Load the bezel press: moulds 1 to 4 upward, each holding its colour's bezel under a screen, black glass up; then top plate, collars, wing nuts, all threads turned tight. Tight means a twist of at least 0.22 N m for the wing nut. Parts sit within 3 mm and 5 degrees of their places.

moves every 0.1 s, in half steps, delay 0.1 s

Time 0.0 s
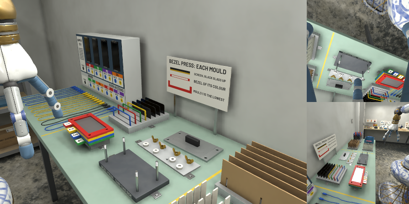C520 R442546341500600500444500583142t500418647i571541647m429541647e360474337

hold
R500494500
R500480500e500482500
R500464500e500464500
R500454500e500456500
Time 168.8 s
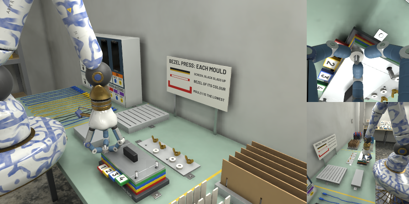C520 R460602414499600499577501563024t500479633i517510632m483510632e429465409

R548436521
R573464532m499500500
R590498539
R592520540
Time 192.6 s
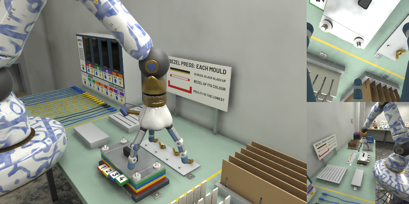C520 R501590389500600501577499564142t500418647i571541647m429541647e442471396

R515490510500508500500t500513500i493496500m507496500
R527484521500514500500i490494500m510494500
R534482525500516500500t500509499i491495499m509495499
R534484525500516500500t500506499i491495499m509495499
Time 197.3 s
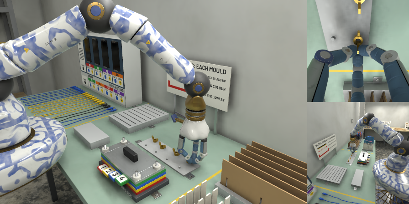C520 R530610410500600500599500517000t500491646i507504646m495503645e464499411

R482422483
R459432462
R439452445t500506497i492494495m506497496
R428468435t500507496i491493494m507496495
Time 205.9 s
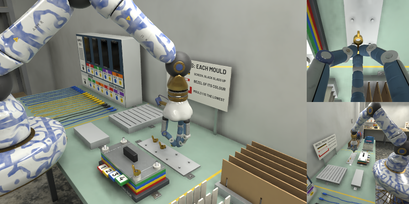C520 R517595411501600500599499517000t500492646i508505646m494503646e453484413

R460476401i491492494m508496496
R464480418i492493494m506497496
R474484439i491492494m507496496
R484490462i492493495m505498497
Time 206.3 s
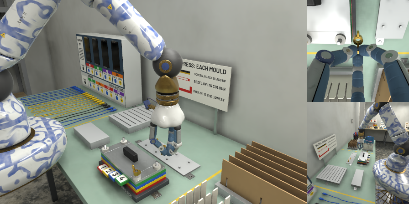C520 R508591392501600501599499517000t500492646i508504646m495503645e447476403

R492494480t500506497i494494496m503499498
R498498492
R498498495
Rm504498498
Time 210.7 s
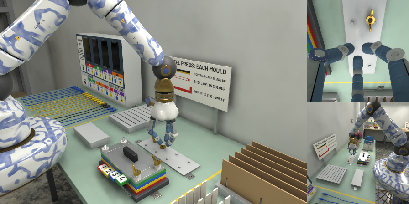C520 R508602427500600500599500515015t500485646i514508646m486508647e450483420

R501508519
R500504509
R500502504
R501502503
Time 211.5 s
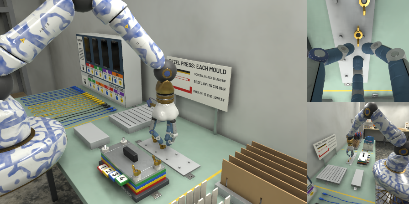C520 R509605433500600500599500515015t500485646i514508646m486508647e451486423

R500530500
R500528500500498500500
R500516500
R500506500
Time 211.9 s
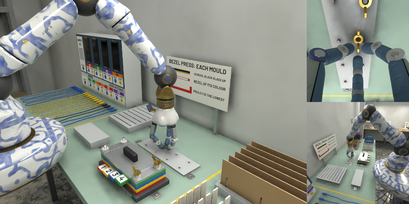C520 R509610433500600500599500516015t500485646i514508646m486508647e453488424

hold
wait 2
Rt500504500i496498500m505497500
hold
Rt500504501m505497500
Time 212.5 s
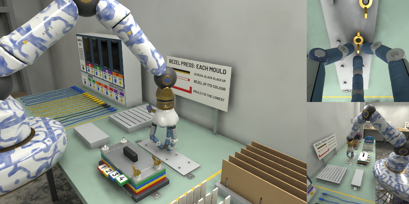C520 R509611433500600500599500516014t500485646i513508646m487507647e453489424

Rt500504500i496498500m505497499
Rt500505500i496498500m505497500
Rt500505500i496498500m505497500
Rt500501499i498499499m502499499
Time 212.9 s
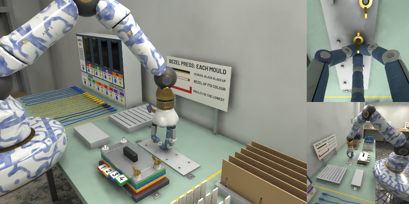C520 R509611433500600500599500516002t500491647i509506647m493504647e453489424

Rt500504497i494496496m505497496
Rt500507495i491494493m509495493
Rt500506497i493495496m506497496
R500494500
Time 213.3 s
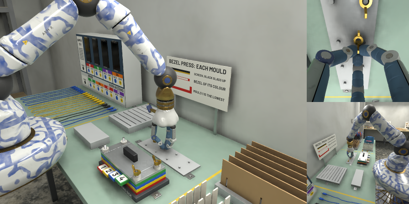C520 R509611433500600500599500516000t500492646i508505646m495503646e453489424

R500482500
R495458497i494495496
R486430492m504498497
R466424482
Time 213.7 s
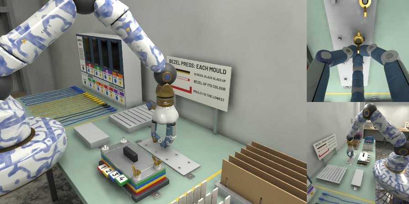C520 R509606433500600500599500516000t500492646i508505646m495503646e451486423

R440442468t500506497i493494496m506497497
R421462458t500507496i492494494m507496496
R413472456t500508496i491493494
R411478455
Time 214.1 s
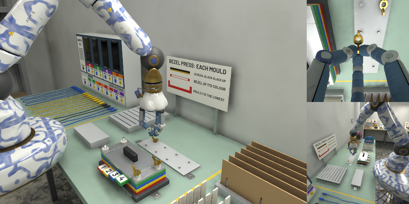C520 R497594427501600500599499516000t500492646i508505646m495503645e439473418

R410482452499498502500
R412488453
R413494454
R425498462
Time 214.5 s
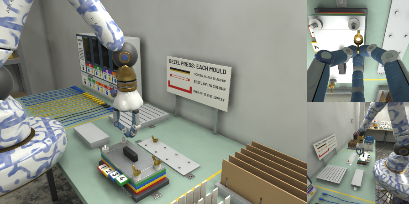C520 R478590417501600500599499517000t500492646i507505646m495503645e426464411

R444500473
R468502483t500506497i493493495m505497497
R485502490t500505497i495494496m504498498
R494500494
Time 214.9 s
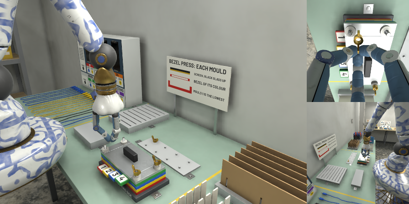C520 R466590411501600500599499517000t500492646i508505646m495503645e418460407

hold
hold
hold
R495502497
R488504493
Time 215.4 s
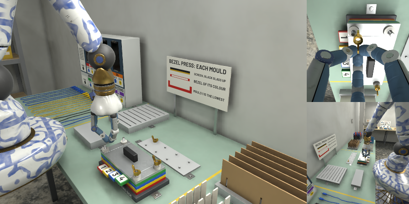C520 R465590410500600500599500517000t500492646i508505646m495503646e418460406

R489504494
R495504497
R498506499
R498508499
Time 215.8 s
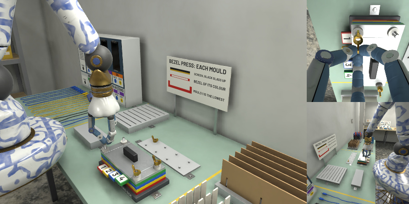C520 R463591409500600500599500517000t500492646i508505646m495503646e418460406

R500510500
R500512500
R500512500
R499510502
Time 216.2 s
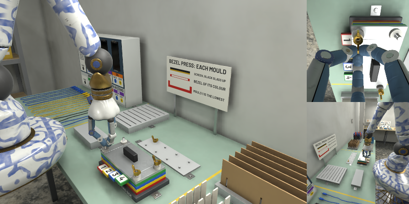C520 R463593409500600500599500517000t500492646i508505646m495503646e420461407

Ri494494496m503498498
hold
hold
Rt500504498i495495497m502499499
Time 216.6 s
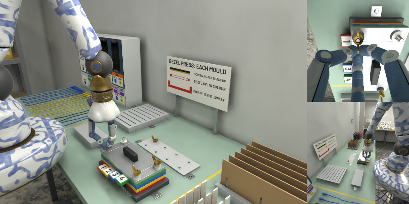C520 R463594410500600500599500517001t500491646i508505646m494503646e421461407

Rt500501499i498498499m501500499
Rt500499500i501500500m499500500
Rt500499500i501501500m499501500
Rt500498500i502501500m498501500
Rt500498500i502501500m498501500
Rt500495500i504502500m494503500
Rm494504500
hold
Rm497502501
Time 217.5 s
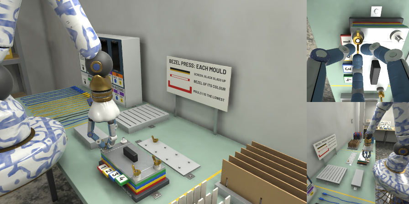C520 R463594410500600500599500517011t500486646i512507646m489506646e421461407

R503498504
R523482521
R546468541t500499500
R567476558
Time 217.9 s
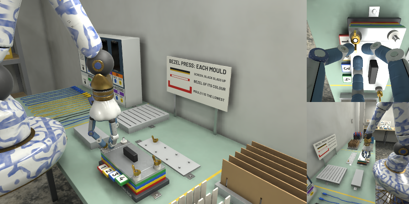C520 R464593411500600500599500517016t500482647i513508646m486508646e421461408

R577496568
R580512572t500501500e553534549
R576524570e557542551
R575534567e559548547
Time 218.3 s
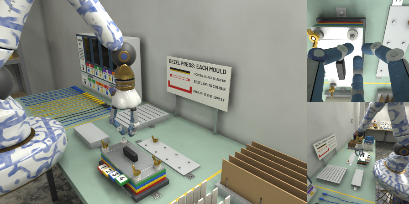C520 R480591425500600499599500517015t500484646i513508646m486508646e428466415

R574540565e558554544
R567546558
R557548551
R541538538
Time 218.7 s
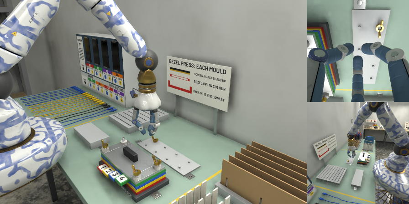C520 R495599439499600499599501517015t500484646i513508646m486508646e441477426

R527524526
R516512513
R507506504
R502502501
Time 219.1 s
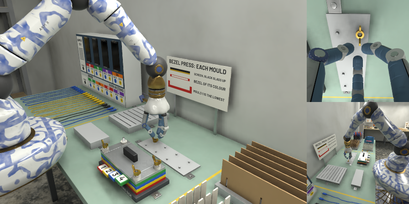C520 R502605445500600500599500517015t500484646i513508646m486508646e447485430

R500500500
hold
hold
R500516500
R500530500
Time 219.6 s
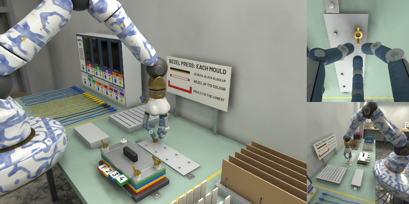C520 R502605445500600500599500517015t500484646i513508646m486508646e447485430

R500526500
R498514499
R498506499
hold
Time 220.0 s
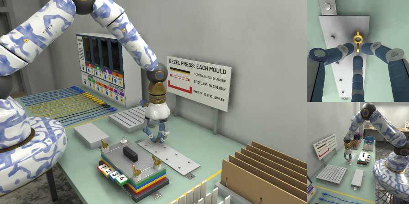C520 R502610445500600500599500517015t500484646i513508646m486508646e449488431

hold
R500500500
Rt500502500i499499500m502499500
Rt500505500i497498500m504498500
hold
Rt500505500i497498500m504497500
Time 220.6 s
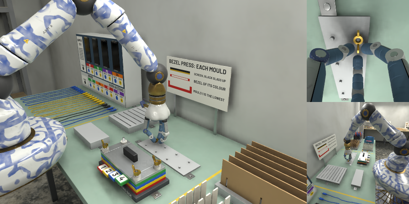C520 R502611446500600500599500517012t500486646i512507646m488507647e449488431

Rt500505500i496498500m504497500
Rt500505500m504497500
Rt500499500i501500500m505498500
Rt500502498i498498498m503499498
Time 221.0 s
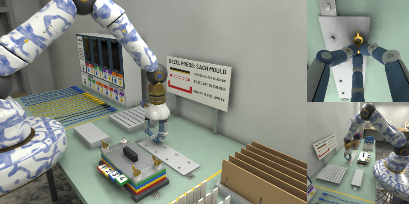C520 R502611445500600500599500517003t500492647i509506647m492504647e449488431

Rt500506497i493495496m506497496
Rt500509496i490494495m508495494
R500498500t500506497i493495496m506497496
R500488500i493495496
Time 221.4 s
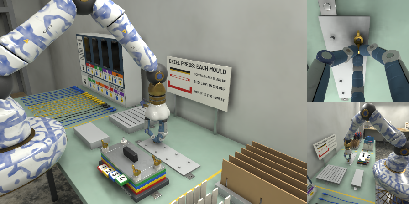C520 R502611446500600500599500517000t500493646i508505646m495503646e449488431

R498472499
R491444491m505497497
R479422480
R456434459
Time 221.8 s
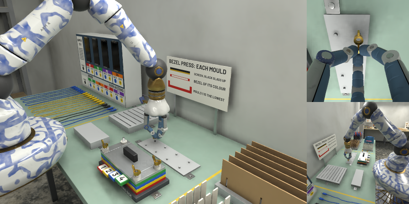C520 R502604445500600500599500517000t500493646i508505646m495503645e446484429

R437458439t500507497i491494495m506497497
R428472430t500508496i490493494m507496496
R428474430m508496495
R442480442
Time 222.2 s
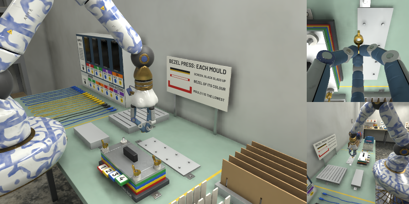C520 R490593433501600500599499517000t500493646i508505646m495503646e435471421

R459486458
R475490475t500506497i492494495m505497497
R485494485i493494495
R491498491t500505497i493495496m504498498
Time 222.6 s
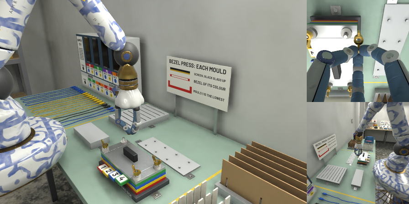C520 R480590424501600500599499517000t500493646i508505646m495503645e427465414

R496498495
R497498496
hold
hold
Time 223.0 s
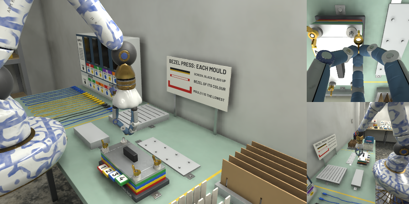C520 R479589422500600500599500517000t500493646i508505646m495503646e426465414

hold
R492502494
R486504488
R488506489
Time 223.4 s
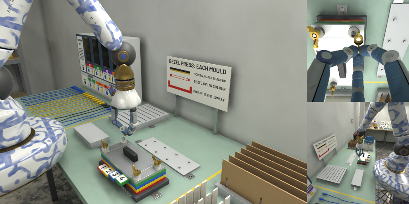C520 R478590421500600500599500517000t500493646i508505646m495503646e426464413

R494506494
R496506498
R498506499
R500510500
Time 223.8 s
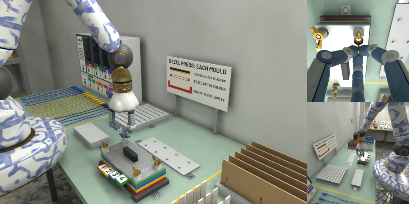C520 R476591420500600500599500517000t500493646i508505646m495503646e426464413

R500512500
R499512502
R499510502
R500506500t500506497i493494495m503498498
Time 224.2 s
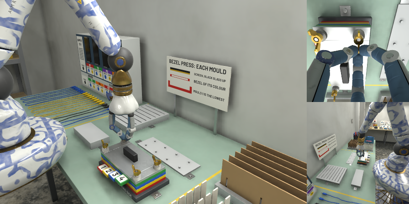C520 R476594420500600500599500517000t500493646i508506646m495503646e428465414

R500502500
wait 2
Rt500503499i496497498m502499499
Rt500499500i500500501m501500500
Ri501500500m499500500
Rt500498500i501501500m498501500
Rt500498500i502501499m498501500
Rt500497500i503501500m497502500
Rt500494500i506503500m493504500
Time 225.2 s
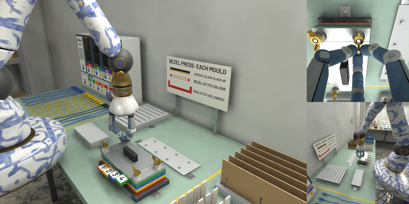C520 R476594421500600500599500517004t500490646i510507646m493504646e428466414

Rt500494500i505502500
Ri502501500m495503501
hold
R500492500i500500501
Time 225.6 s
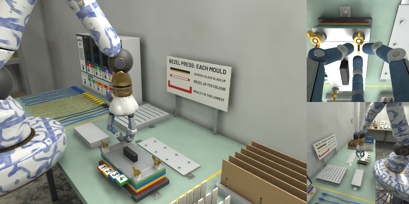C520 R476594421500600500599500517016t500484646i514509646m487508646e428466414

R500476500
R500474500
R500486500
hold
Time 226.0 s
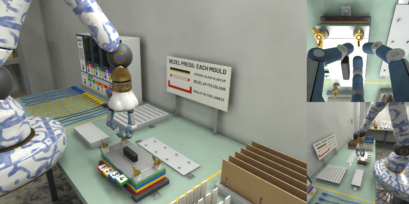C520 R476590421500600500599500517017t500483646i515509647m486508646e426464413

hold
Rt500495502i504502501m495503502
Rt500471506i525514505m475515506
Rt500443502i554531500m446532500
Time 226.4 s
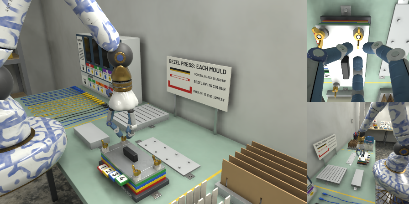C520 R476590421500600500599500517023t500480648i517510648m483510648e426464413

Rt500424484i569540484m431540484
Rt500440477i557533476m443533476
Rt500465479
Rt500486489
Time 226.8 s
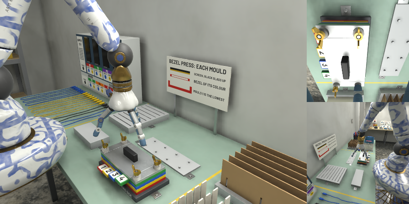C520 R476590421500600500599500517142t500400635i588551636m412551636e426464413

Ri504502496
hold
Rt500508506i499499501m501499501
R503494506501494498500t500512510i493496505m507496505
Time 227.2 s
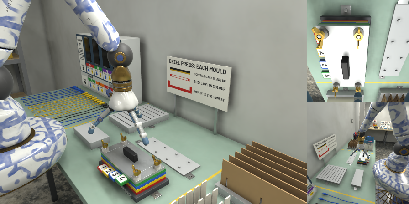C520 R476590421500600500599500517142t500391628i595555629m405555629e426464413

R507490513503486495500i489494508m511493508
R512484520505478491500t500511508i490494508m510494507
R515480526506470489500t500513508i491495507m509495506
R516478529507468488500t500513508i492495506m509495507
